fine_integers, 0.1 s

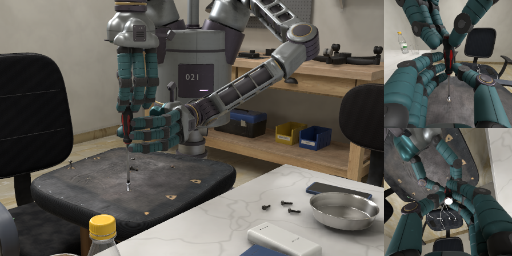R 831 -235 223, 1 0 -100, 94 33 0, 20, tips 0 -23 231, 37 8 232, 0 25 235, -37 17 234. L 827 -237 130, 75 -66 -1, -66 -75 0, 18, tips 0 27 232, 37 -25 234, 0 -20 235, -37 -14 234. Camera 2074 -178 461, -97 8 -25, 8 100 1
83068,-23528,22286,18100,25590,16,1996,0,-2304,23067,3685,775,23220,0,2522,23486,-3685,1686,23413,82688,-23735,12975,18056,-6872,17937,1819,0,2652,23211,3685,-2507,23351,0,-1997,23486,-3685,-1360,23430

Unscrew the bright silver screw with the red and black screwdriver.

82468,-23839,21985,11919,29100,69,537,0,-1490,22785,3685,741,23203,0,1718,23246,-3685,1116,23221,82718,-23857,13062,18036,-6919,17905,342,0,2081,23024,3685,-2303,23351,0,-1853,23401,-3685,-1142,23355
